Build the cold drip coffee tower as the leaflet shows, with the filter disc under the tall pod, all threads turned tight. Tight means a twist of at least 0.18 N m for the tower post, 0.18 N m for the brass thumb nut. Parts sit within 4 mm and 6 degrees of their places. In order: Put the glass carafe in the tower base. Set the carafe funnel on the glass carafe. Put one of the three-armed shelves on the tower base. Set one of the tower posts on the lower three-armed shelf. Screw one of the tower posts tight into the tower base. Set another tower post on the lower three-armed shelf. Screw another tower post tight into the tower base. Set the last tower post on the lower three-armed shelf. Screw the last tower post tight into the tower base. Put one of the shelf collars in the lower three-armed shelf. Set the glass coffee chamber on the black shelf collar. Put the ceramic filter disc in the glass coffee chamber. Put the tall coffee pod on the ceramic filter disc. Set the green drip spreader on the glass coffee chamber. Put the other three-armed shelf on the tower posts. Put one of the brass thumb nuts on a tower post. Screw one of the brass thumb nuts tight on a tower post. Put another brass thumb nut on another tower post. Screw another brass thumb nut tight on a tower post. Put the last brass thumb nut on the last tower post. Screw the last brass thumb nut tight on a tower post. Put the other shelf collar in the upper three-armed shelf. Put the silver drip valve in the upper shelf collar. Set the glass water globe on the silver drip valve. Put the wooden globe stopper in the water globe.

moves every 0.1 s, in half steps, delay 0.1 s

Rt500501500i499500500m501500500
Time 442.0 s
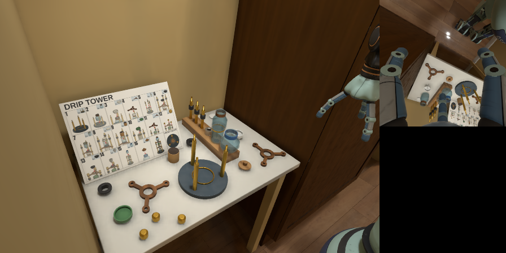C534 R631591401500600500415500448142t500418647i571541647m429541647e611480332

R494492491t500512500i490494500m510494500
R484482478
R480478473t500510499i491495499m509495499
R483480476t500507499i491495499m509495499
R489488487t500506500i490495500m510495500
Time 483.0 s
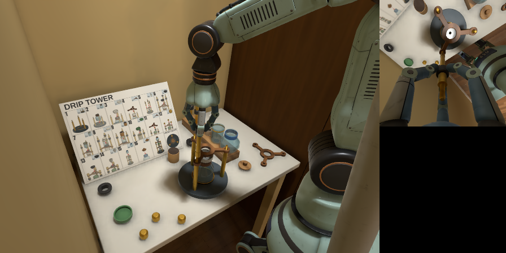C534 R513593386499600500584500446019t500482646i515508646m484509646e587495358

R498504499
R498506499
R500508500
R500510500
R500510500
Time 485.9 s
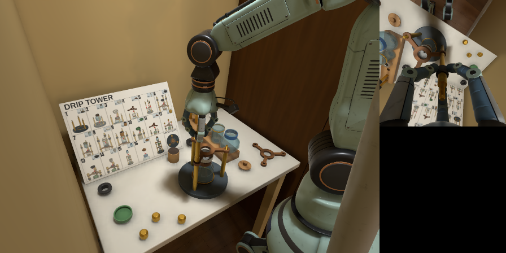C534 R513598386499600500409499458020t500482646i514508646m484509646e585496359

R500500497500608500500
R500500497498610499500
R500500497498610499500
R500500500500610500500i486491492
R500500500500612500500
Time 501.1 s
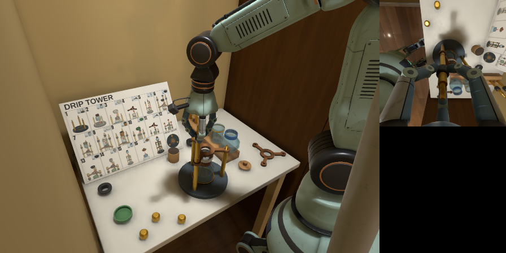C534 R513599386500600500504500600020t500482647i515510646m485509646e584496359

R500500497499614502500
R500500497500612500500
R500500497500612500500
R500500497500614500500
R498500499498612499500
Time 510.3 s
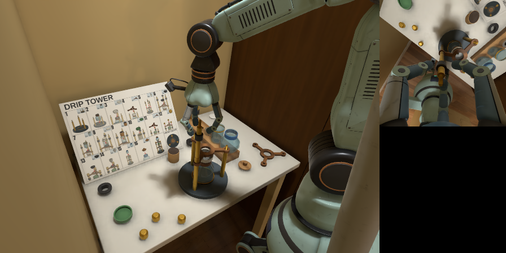C534 R512591388499600500571501570048t500468646i528515646m473517646e587496358

R491474602500464497500
R496506615501452498500
R503526620502446501500
R507536621502444501500
R508538619503442500500
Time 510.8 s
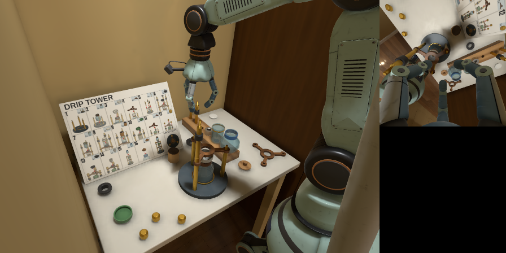C534 R511589417499600499537502593050t500467647i529517646m471517646e576498364

R509538617503442500500
R509540615503442500500
R509542615502442501500
R509544617502442501500
R511546619503442500500
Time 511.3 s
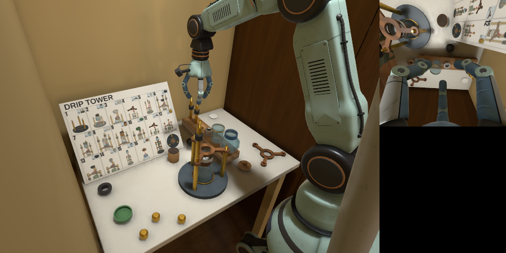C534 R513599449499600499483501599050t500467647i529517646m471517646e563506382

R509546615503444500500
R509548615503442502500
R508550609503444502500
R508552602503448500500
R507550569503466500500
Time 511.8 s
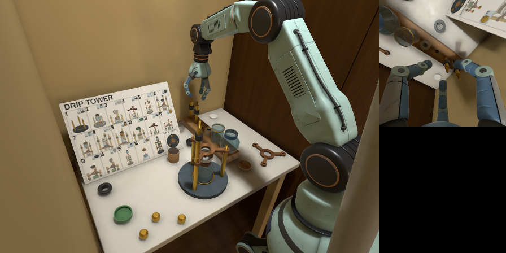C534 R516611480499600499435500576050t500467647i529517646m471517646e556522405

R504544532502484501500
R500526510
hold
hold
hold
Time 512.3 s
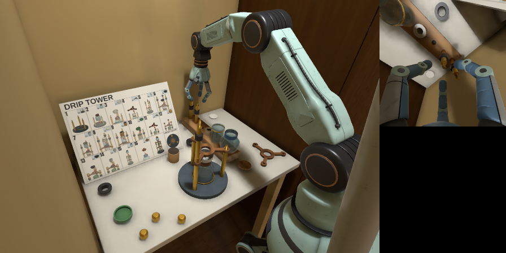C534 R516619487499600500427499568050t500467647i529517646m471517646e555531414

hold
R498524499t500505500i496498500m504497500
R496550499
R496568502t500505500i496498500
R499572502t500505500i496497500m504498500
R500558500t500505500i496497500m504498500
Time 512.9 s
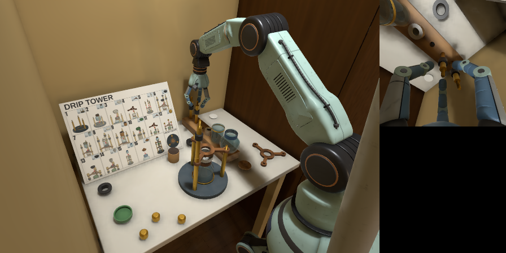C534 R516628487499600500427500568042t500472647i526515646m475514646e553534416

R500534500t500505500i496497500m504498500
R501518498t500505500i496498500m504498500
Rt500505500i496498500m504498500
Rt500505500i496498500m504498500
Rt500505500i496498500m504498500
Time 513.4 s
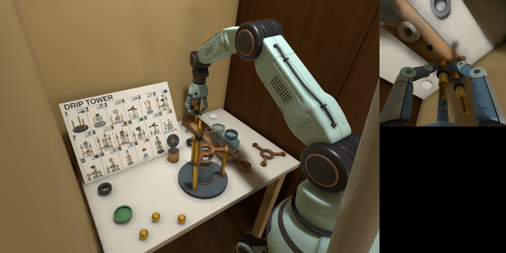C534 R516637487499600500427500568028t500480647i520511647m480512646e552537418

Rt500505500i496498500m504498500
Rt500500499i498499500m500499500
Rt500506497i493496496m507495496
Rt500511494i486492492m514491492
Rt500516492i481489489m519489489
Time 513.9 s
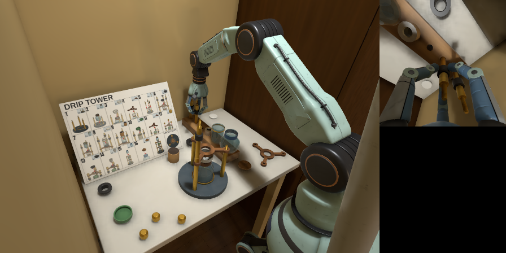C534 R516637487499600500427499568022t500483647i517510647m482510647e552537418

Ri483490490
R500494500
R500466500t500514493
R500438497500496500500
R506426477500476500500
